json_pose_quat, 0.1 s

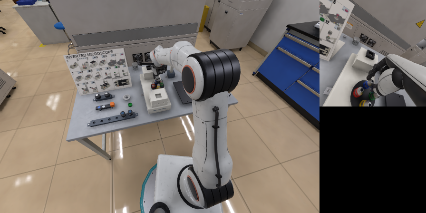R 723 248 842, 0 1 -100, 100 8 0, 0, tips 6 53 177, 37 79 178, 10 63 99, -14 59 87, -31 57 79. Base. Camera 15 164 1434, 59 5 -80, 9 -100 0
{"arm": {"position": [0.723, 0.248, 0.842], "rotation": [0.001, -0.680, -0.734, -0.004], "gripper": 0.000, "thumb": [0.006, 0.053, 0.177], "index": [0.037, 0.079, 0.178], "middle": [0.010, 0.063, 0.099], "ring": [-0.014, 0.059, 0.087], "little": [-0.031, 0.057, 0.079]}, "base": [0.000, 0.000, 0.000]}

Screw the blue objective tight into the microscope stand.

{"arm": {"position": [0.722, 0.247, 0.842], "thumb": [0.012, 0.054, 0.176], "index": [0.033, 0.076, 0.177], "middle": [0.010, 0.063, 0.098], "little": [-0.030, 0.058, 0.079]}}
